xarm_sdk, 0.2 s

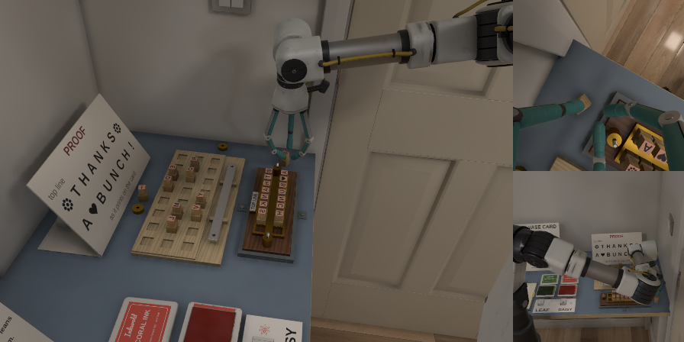R 461 -509 58, -2 -11 -99, -37 92 -10, 23, tips 0 -27 200, 12 7 199, -11 7 199. Base. Camera 138 265 691, 36 -68 -64, -86 -50 5
arm.set_servo_cartesian([461.3, -509.1, 58.2, -174.5, -3.4, -158.4])
arm.set_gripper_position(111)
arm.move_thumb(0.0, -26.5, 199.9)
arm.move_index(11.9, 6.8, 199.3)
arm.move_middle(-11.2, 7.2, 199.1)
base.move(0.0, 0.0, 0.0)

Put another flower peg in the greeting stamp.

arm.set_servo_cartesian([476.9, -522.0, 57.7, -179.0, -0.5, -178.7])
arm.move_index(12.2, 7.5, 198.9)
arm.move_middle(-11.6, 7.6, 199.3)
base.move(-0.1, 0.0, 0.0)
